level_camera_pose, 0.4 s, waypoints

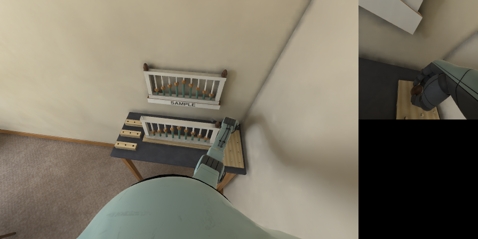R 338 901 589, 0 100 0, 61 0 79, 24, tips 19 34 148, 31 77 150, 8 77 149, -14 50 70. Base. Head -9 53. Camera 1763, 0 79 61, 100 0 0
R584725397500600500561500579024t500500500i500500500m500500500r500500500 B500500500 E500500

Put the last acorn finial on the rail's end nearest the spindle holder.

R584722397500600500561500579007t502513497i498491497m499495498r500503497
